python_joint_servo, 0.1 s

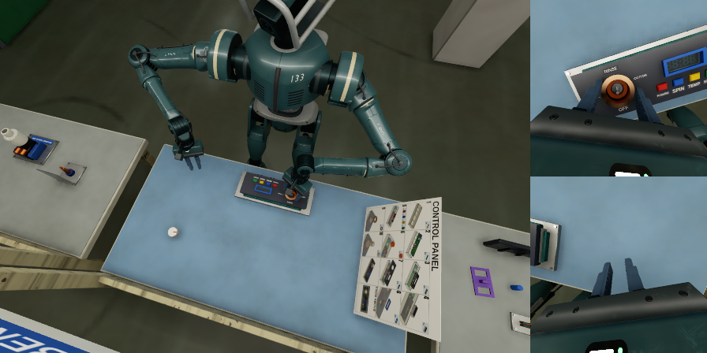R joints 48 82 -70 131 -118 60 27, 366 -294 926, 31 14 -94, 44 -90 1, 24. L joints 58 47 -85 126 -129 79 50, 360 130 885, 20 -11 -97, -50 -87 0, 56. Torso joints 452. Base. Camera 717 140 1873, -37 -13 -92, -27 96 -2
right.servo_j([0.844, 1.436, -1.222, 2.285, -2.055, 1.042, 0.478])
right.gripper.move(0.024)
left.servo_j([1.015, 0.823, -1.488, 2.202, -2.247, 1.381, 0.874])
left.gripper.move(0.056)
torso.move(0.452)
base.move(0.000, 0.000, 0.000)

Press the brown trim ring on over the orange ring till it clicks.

right.servo_j([0.844, 1.435, -1.222, 2.283, -2.053, 1.042, 0.476])
left.servo_j([0.979, 0.864, -1.495, 2.241, -2.342, 1.317, 0.894])
left.gripper.move(0.050)
